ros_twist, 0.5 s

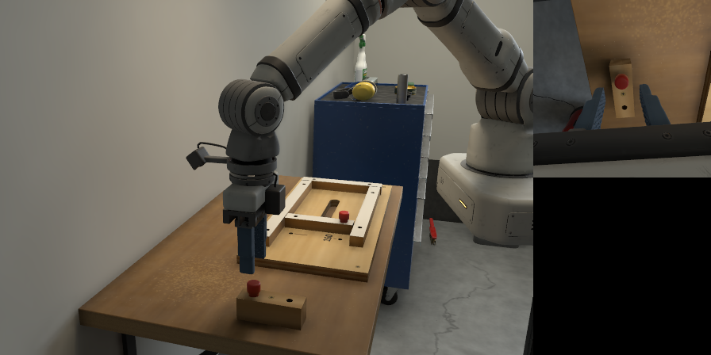R 573 417 98, 0 0 -100, -26 -97 0, 42. Base. Camera 520 1109 439, 5 -95 -30, -100 -5 0

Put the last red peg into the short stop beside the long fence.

twist: {linear: {x: 0.001, y: 0.003, z: -0.057}, angular: {x: 0.00, y: 0.00, z: 0.00}}
gripper: {position: 0.042}
cmd_vel: {linear: {x: 0.000, y: 0.000}, angular: {z: 0.000}}
